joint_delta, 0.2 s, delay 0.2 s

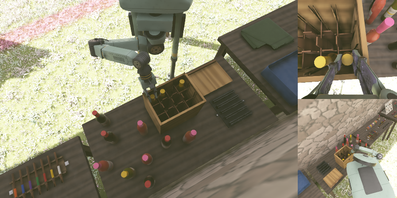R joints 77 96 -57 139 -75 85 36, 580 18 981, 37 22 -90, 51 -86 0, 29. Torso joints 614. Base. Camera 960 98 1860, -38 -10 -92, -12 99 -6

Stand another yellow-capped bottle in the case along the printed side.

R496504499497504502503515 B500500500
